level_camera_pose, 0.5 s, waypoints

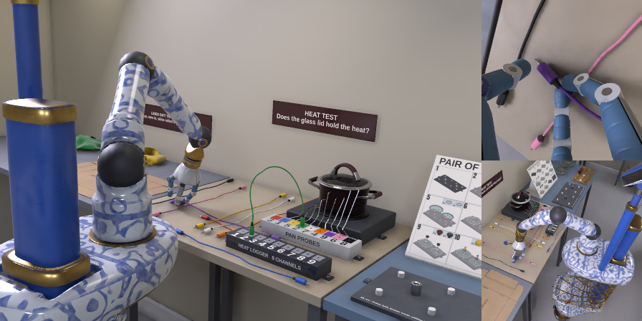R -187 569 1672, -28 93 23, 71 36 -61, 26, tips 0 -46 147, 8 4 147, -7 4 147. Base. Camera 590, 1 24 97, 100 -4 0
R453642668472593523571536439026t500500500i500500500m500500500 B500500500

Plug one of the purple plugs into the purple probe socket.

R454640668438560551546580461026t500500499i500500499m501500500
